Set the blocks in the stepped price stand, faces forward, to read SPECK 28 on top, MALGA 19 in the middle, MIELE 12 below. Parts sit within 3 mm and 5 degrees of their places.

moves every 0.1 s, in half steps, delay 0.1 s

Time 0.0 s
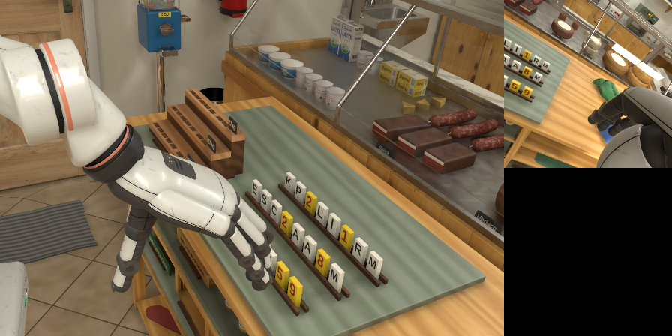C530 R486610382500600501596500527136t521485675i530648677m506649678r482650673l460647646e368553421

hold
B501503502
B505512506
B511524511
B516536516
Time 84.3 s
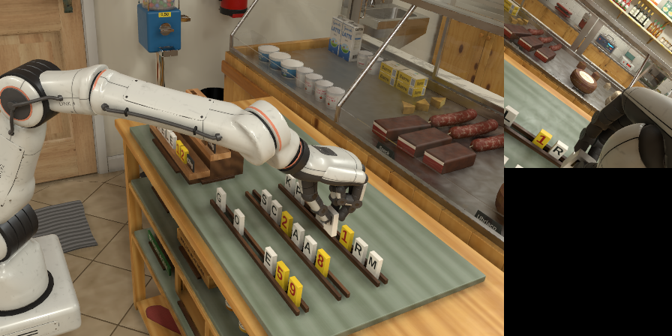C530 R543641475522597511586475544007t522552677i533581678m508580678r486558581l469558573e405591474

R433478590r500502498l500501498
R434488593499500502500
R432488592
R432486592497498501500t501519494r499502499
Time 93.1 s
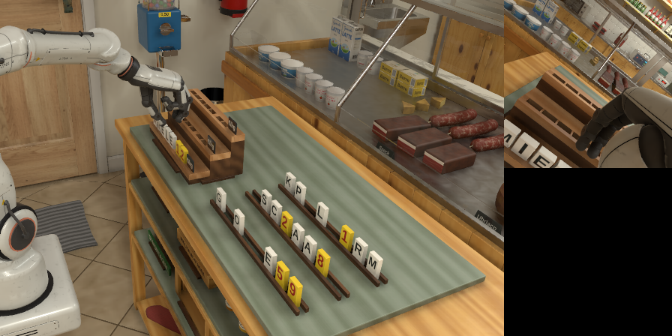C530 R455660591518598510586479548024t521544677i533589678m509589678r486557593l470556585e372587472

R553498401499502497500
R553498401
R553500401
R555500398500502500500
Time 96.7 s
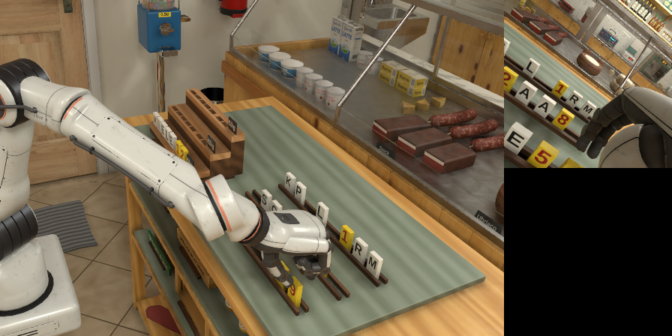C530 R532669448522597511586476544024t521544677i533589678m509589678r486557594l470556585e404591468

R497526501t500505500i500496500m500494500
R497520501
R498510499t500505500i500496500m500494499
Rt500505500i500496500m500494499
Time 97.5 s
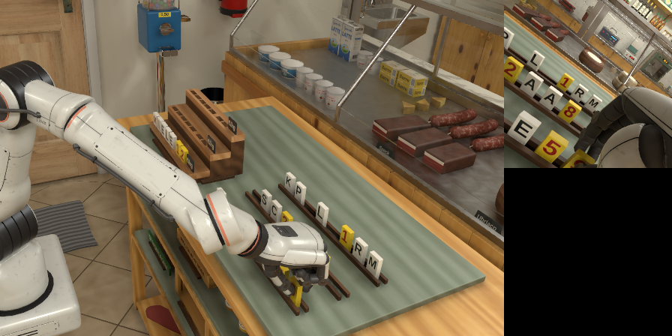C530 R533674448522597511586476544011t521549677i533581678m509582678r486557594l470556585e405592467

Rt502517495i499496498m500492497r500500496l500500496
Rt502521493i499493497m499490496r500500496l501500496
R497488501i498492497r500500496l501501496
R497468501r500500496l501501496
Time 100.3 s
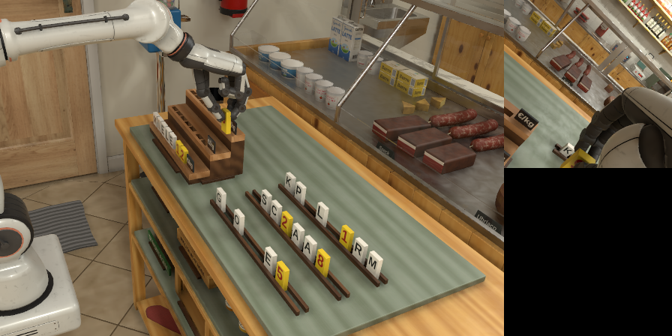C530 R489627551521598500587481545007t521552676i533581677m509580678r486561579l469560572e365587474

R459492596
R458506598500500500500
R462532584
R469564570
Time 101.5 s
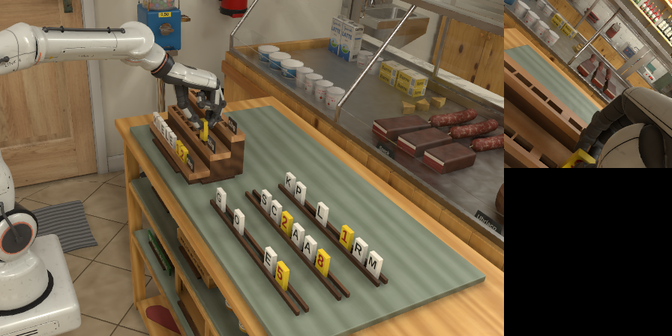C530 R478653579521598499587481545007t521552676i533581677m509580678r486561579l469560572e375586478

hold
R503502495500494500500
R503506493498492499500
R501506494500494500500
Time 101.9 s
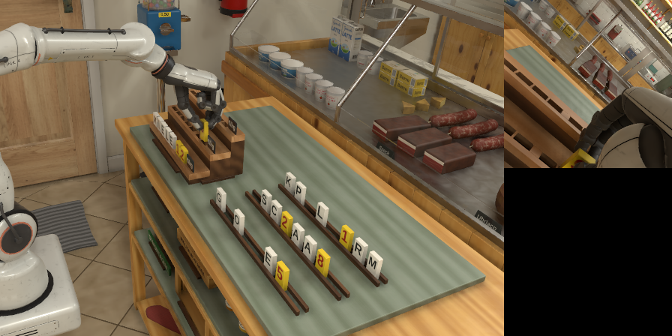C530 R478654578521598499585482549007t521552676i533581677m509580678r486561579l469560572e374586478

R499506497
R501506498t500518494i499493498
R501506498
R498504499
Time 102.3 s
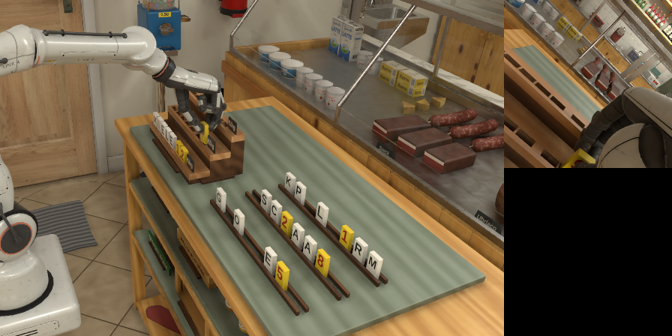C530 R478655578521598500585482549007t521552676i533581678m509580678r486561579l469560572e374586478

R498504499504500502500
R501506494511500505500
R506508487516500508500
R505504489513500506500
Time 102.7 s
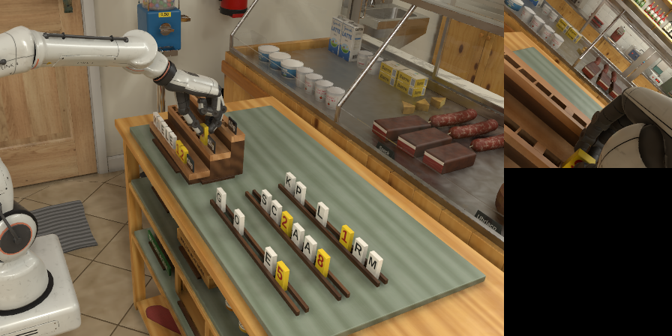C530 R478657577517598508586481548007t521552676i533581678m509580678r486561579l469560572e373586477

hold
hold
R499504497503502499500
R497512496
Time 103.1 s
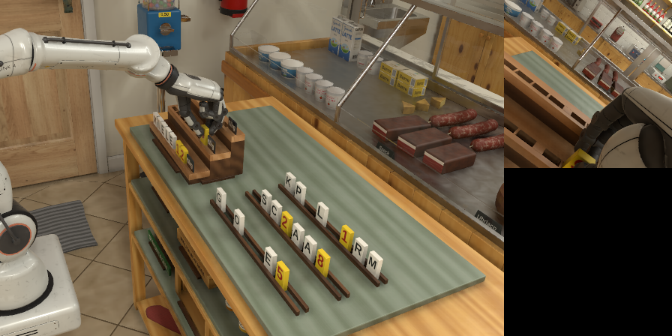C530 R478658577517598510586480547007t521552676i533581678m509580678r486561579l469560572e372586476

R497512496503500499500
R499508497t500514496i499495498m500493497
Rt500505499i500498499m500498499
Rt500499500i500501500m500501500
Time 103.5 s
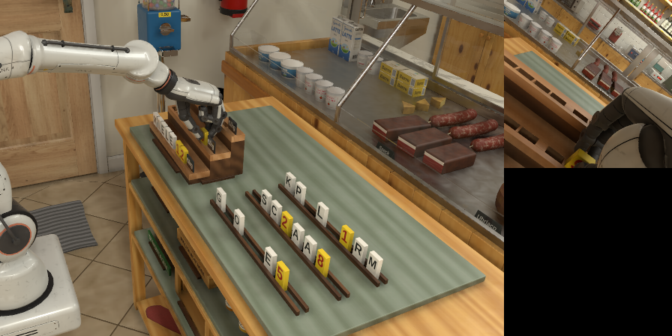C530 R478660577518598511586479547008t521551677i533581677m509580678r486561579l469560572e372587476

Rt500499500
Rt500498499i500502500m500502500
Ri500503500m500502500
Rt500497500i500504500m500504500
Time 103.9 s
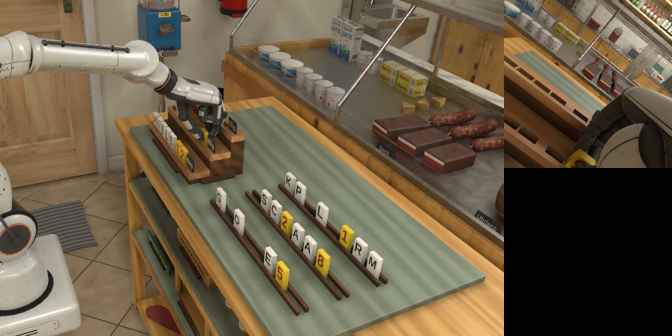C530 R478660577518598510586479547013t521549676i533583678m509582678r486561579l469560572e372587476

Ri500502500m500504500r500499502l500499502
Ri500501500l500500504
R498498499m500503500r500499502l500500504
R499492497t500497500i500503500m500506501r500499502l500499502
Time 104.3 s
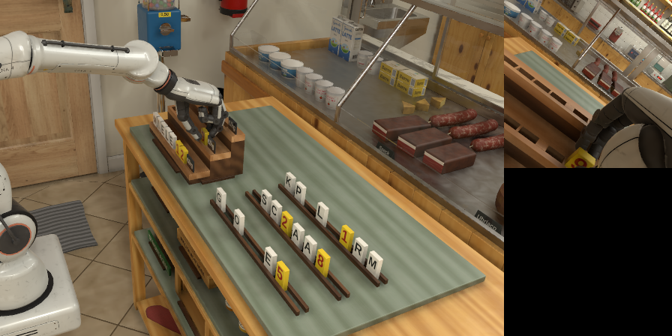C530 R478660577518598510586479547018t521547677i533586678m509585677r486560582l468559576e372587476

R499474497m500507501r501496505l502497505
R503454493m500506501r500498509l501499504
R517438473m500501500l501500502
R534434447r500501505l500500502
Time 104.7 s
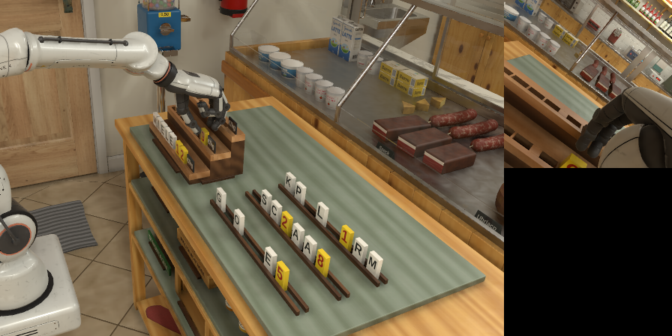C530 R479651575518598510586479547025t521544677i533589678m509591678r486557590l469557580e370587475

R549454426500502500500m500498500r500500503l500500502
R561480414l500500502
R569500411r500500502l501500502
R572506413501500498500l501499501
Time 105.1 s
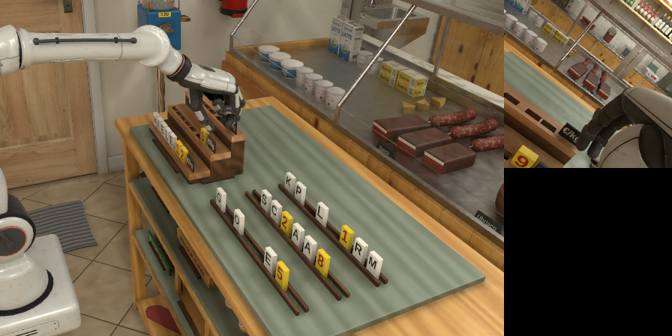C530 R494645555518598511586479546024t521544676i533589678m509589678r486557594l469557583e367587476

R578514415l501499501
R580518420499502497500
R580520425l500499501
R582520426499502497500
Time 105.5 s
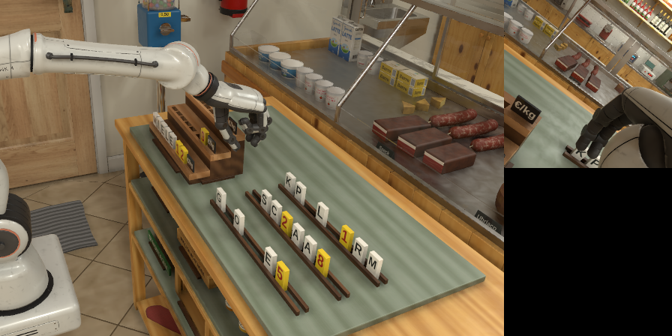C530 R511649538518598511586479546024t521544676i533589678m509589678r486557594l469556584e374586481

R583524428499502497500
R584524429
R584524429500502496500
R584524429
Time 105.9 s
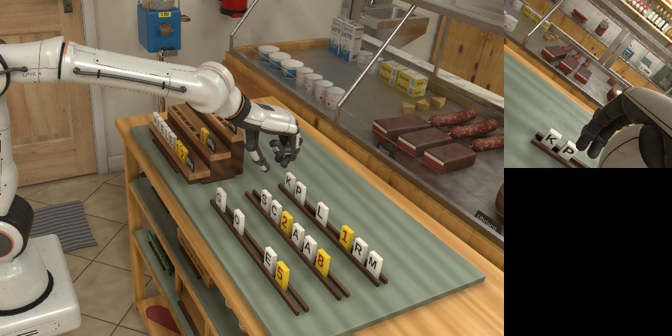C530 R530654523519597511586478545024t521544676i533589678m509589678r486557594l469555584e388587483

R583524433
R584524431499502497500
R582524430
R584524431
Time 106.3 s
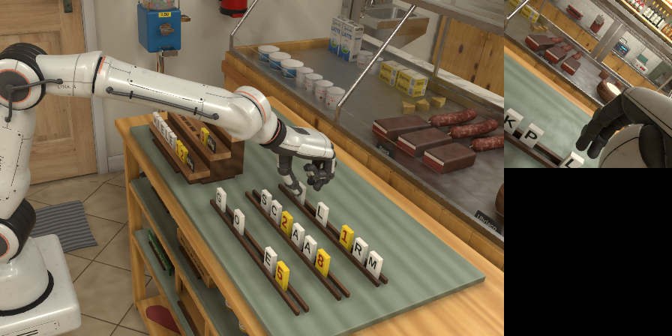C530 R548660507520597511586477545024t521544676i533589678m509589678r486557594l469555584e405591482

R582524435
R576524438
R561524451
R544522463
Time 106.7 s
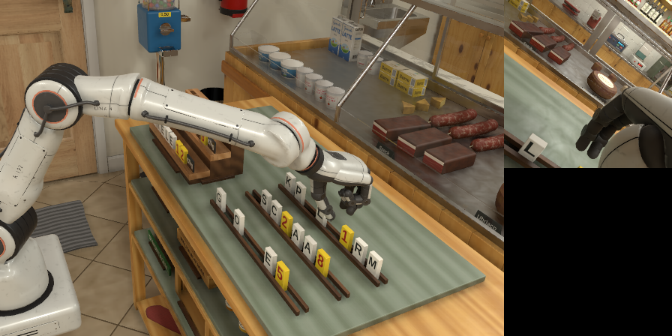C530 R563665495520597511586478545024t521544676i533589678m509589678r486557594l469555584e422598478

R519510483
R504500495
hold
hold
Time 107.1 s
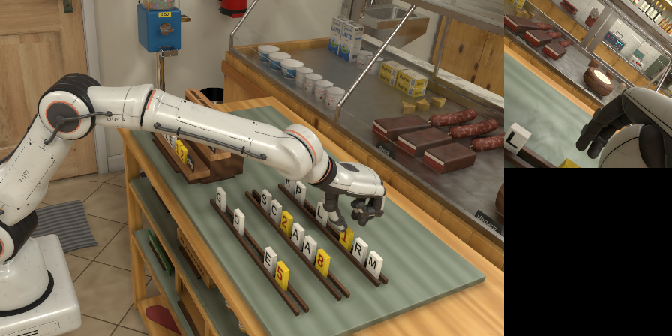C530 R566666493521597511586477545024t521544676i533589678m509589678r486557594l469555584e424600477

hold
hold
R496498503
hold
R496498503
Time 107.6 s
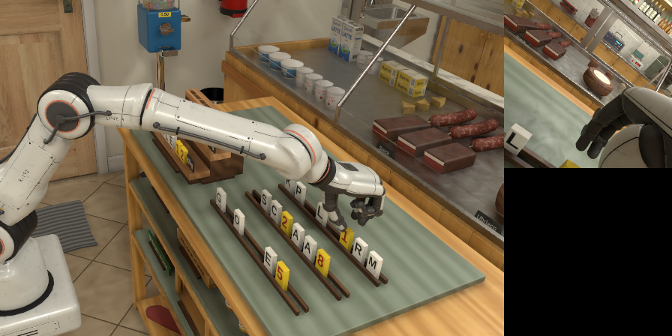C530 R565667494521597511586477545024t521544676i533589678m509589678r486557594l469555584e424600477

hold
hold
hold
R498506499
R496518498501502498500
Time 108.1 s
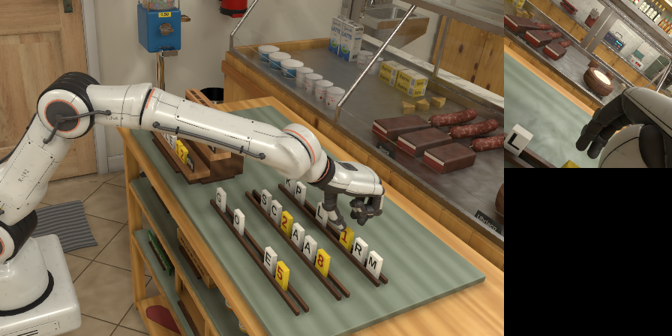C530 R565667494521597511586477545024t521544676i533589678m509589678r486557594l469555584e424600477

R496528498
R497528501t500502500i501499500m500497500
R498522499t500505500i501496500m500495500
R497514501m500495500
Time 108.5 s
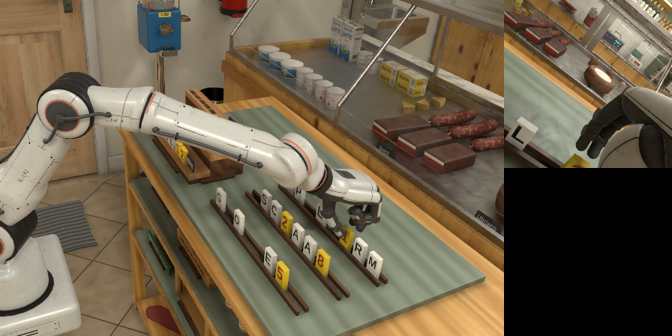C530 R565673494521597511587476544020t521546677i534587678m509587678r486557594l469555584e424600477

R496506498501500498500t500504500i500496500m500495500
Rt500504500i500496500m500495500
Rt500504500i500496500m500494500
Rt500499500i500496500m500494500
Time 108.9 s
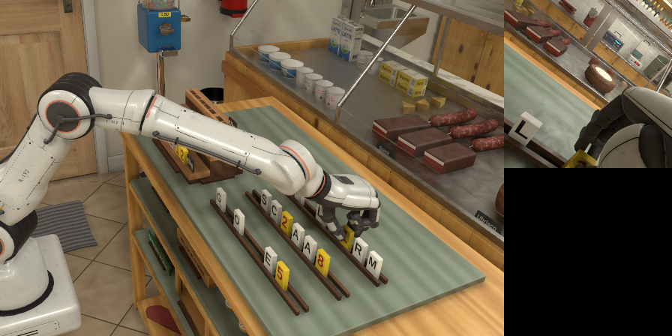C530 R565674494522597511586475544011t521550677i534583678m509581678r486557594l469555584e424600477

Rt500503499i499499500m500498499l501500500
Rt501511497i499497499m500496497r500500497l501500498
Rt502519494i498495498m499494496r500500496l501501496
R497494501t502520493i499493497m499492495r500500496
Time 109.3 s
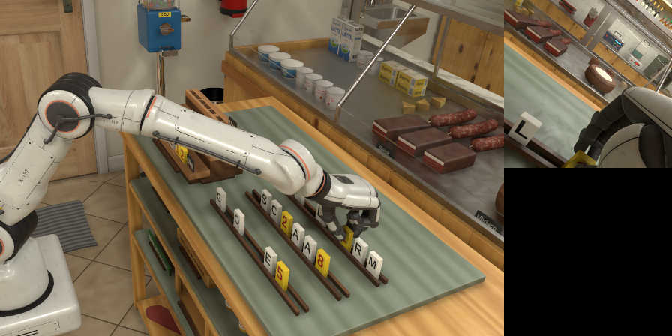C530 R565674494522597511586475544008t521551677i534581678m509580678r486557592l470556583e424600477

R497476501t502519494i499492497m499490496r500500496l501501496
R496456505r500500496l501501497
R480436519r500500496l501501497
R460430538r500501496l500501497
